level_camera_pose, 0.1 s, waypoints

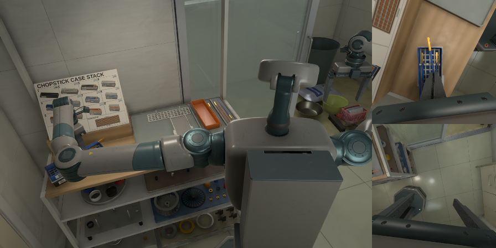R 648 673 988, 0 100 0, 100 0 -8, 128. L -561 842 927, 2 100 1, 74 -1 -67, 4. Base. Camera 951, -4 61 79, 100 7 0
R662668497500600500600500492128 L360710482502600501574499433004 B500500500

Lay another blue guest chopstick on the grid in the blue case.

L347713479501600500564500423000 B500499499
